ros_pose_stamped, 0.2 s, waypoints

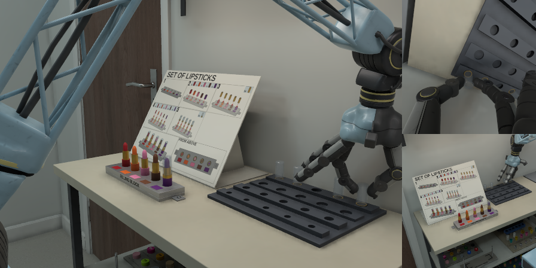R 756 -191 57, 14 12 -98, -34 94 6, 15, tips 0 -21 175, 30 121 160, 0 17 177, -30 121 160. Camera -8 -517 327, 67 71 -21, 73 -69 0
pose: {position: {x: 0.7562, y: -0.1908, z: 0.0572}, orientation: {x: -0.168, y: 0.982, z: 0.046, w: 0.077}}
gripper: {position: 0.0146}
thumb: {thumb_x: 0.0000, thumb_y: -0.0208, thumb_z: 0.1748}
index: {index_x: 0.0303, index_y: 0.1211, index_z: 0.1603}
middle: {middle_x: 0.0000, middle_y: 0.0171, middle_z: 0.1770}
ring: {ring_x: -0.0303, ring_y: 0.1212, ring_z: 0.1599}

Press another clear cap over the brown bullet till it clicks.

pose: {position: {x: 0.7563, y: -0.1908, z: 0.0640}, orientation: {x: -0.168, y: 0.982, z: 0.046, w: 0.077}}
gripper: {position: 0.0000}
thumb: {thumb_x: 0.0000, thumb_y: 0.0105, thumb_z: 0.1583}
index: {index_x: 0.0303, index_y: 0.1111, index_z: 0.1683}
middle: {middle_x: 0.0000, middle_y: -0.0294, middle_z: 0.1466}
ring: {ring_x: -0.0303, ring_y: 0.1132, ring_z: 0.1659}
